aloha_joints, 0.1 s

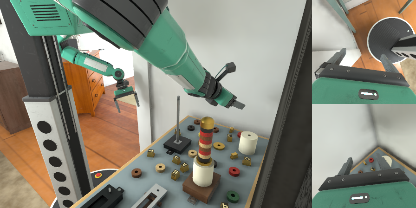R joints 66 36 -110 92 -21 -27 -63, 662 -78 978, 71 52 -48, 47 -85 -23, 74. L joints -49 4 8 113 33 -51 97, 166 264 777, 29 -28 -92, -88 -46 -14, 110. Torso joints 861. Base. Camera 451 -747 1254, -11 91 -40, 99 10 -3
[-0.859, 0.076, 0.142, 1.970, 0.584, -0.893, 1.691, 1.00, 1.151, 0.620, -1.912, 1.610, -0.370, -0.466, -1.093, 0.67, 0.861, 0.000, 0.000, 0.000]

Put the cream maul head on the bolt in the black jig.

[-0.859, 0.076, 0.142, 1.970, 0.585, -0.893, 1.691, 1.00, 1.211, 0.536, -2.022, 1.537, -0.158, -0.563, -1.151, 0.67, 0.861, 0.000, 0.000, 0.001]
